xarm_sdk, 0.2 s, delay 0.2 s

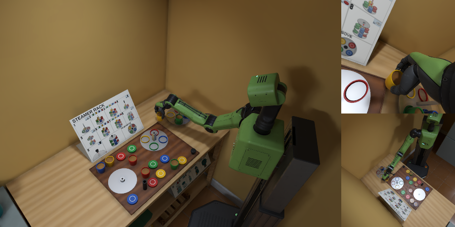R 625 -376 103, 0 0 -100, 79 -61 0, 45, tips 15 16 124, 24 75 125, 6 76 125, -10 43 56. Base. Camera 211 758 1259, 21 -70 -69, -94 -33 4
arm.set_servo_cartesian([624.7, -376.0, 102.7, -179.9, -0.1, 52.6])
arm.set_gripper_position(397)
arm.move_thumb(15.1, 15.6, 124.4)
arm.move_index(23.9, 75.3, 125.2)
arm.move_middle(6.1, 75.7, 125.1)
arm.move_ring(-10.0, 43.0, 55.6)
base.move(0.0, 0.0, 0.0)

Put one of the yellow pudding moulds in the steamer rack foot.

arm.set_servo_cartesian([590.2, -464.8, 80.6, -179.8, -0.1, 36.4])
arm.set_gripper_position(266)
arm.move_thumb(16.2, 38.4, 120.3)
arm.move_index(22.6, 64.0, 123.3)
arm.move_middle(6.0, 64.3, 122.1)
arm.move_ring(-9.9, 43.0, 55.5)
